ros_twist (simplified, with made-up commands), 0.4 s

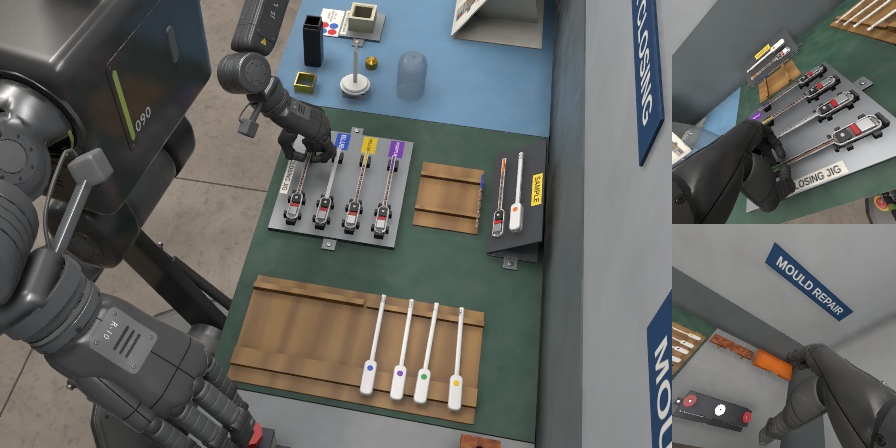R 310 -383 494, 0 0 -100, 100 0 0, 96, tips 15 -12 123, 21 106 124, 4 106 125, -13 107 122, -28 104 102. L 140 292 14, 0 -1 -100, -96 -28 0, 2, tips 17 -34 106, 18 -59 108, 7 -43 74, -10 -41 66, -21 -39 59. Base. Camera 532 -590 1102, -22 56 -80, 93 36 0

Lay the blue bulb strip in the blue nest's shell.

right_twist: {linear: {x: 0.000, y: 0.000, z: 0.000}, angular: {x: 0.00, y: 0.00, z: 0.00}}
right_gripper: {position: 0.096}
right_thumb: {thumb_x: 0.000, thumb_y: 0.000, thumb_z: 0.000}
right_index: {index_x: 0.000, index_y: 0.000, index_z: 0.000}
right_middle: {middle_x: 0.000, middle_y: 0.000, middle_z: 0.000}
right_ring: {ring_x: 0.000, ring_y: 0.000, ring_z: 0.000}
right_little: {little_x: 0.000, little_y: 0.000, little_z: 0.000}
left_twist: {linear: {x: 0.022, y: 0.002, z: 0.052}, angular: {x: 0.01, y: -0.02, z: -0.01}}
left_gripper: {position: 0.002}
left_thumb: {thumb_x: 0.000, thumb_y: 0.000, thumb_z: 0.000}
left_index: {index_x: -0.001, index_y: -0.003, index_z: 0.000}
left_middle: {middle_x: 0.000, middle_y: 0.000, middle_z: 0.000}
left_ring: {ring_x: 0.000, ring_y: 0.000, ring_z: 0.000}
left_little: {little_x: 0.000, little_y: 0.000, little_z: 0.000}
cmd_vel: {linear: {x: 0.000, y: 0.000}, angular: {z: 0.000}}
